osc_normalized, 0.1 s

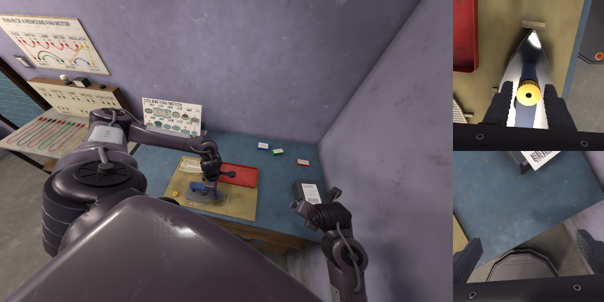R 433 -101 237, 34 0 -94, 0 -100 0, 110. L 346 290 141, 1 0 -100, -90 -43 -1, 36. Head 36 51. Camera 116 47 838, 51 37 -78, 59 -81 0

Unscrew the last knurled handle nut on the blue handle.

[0.000, 0.000, 0.000, 0.000, 0.000, 0.000, -1.00, -0.002, -0.001, 0.000, -0.001, 0.000, -0.311, 0.35, 0.000, 0.000]
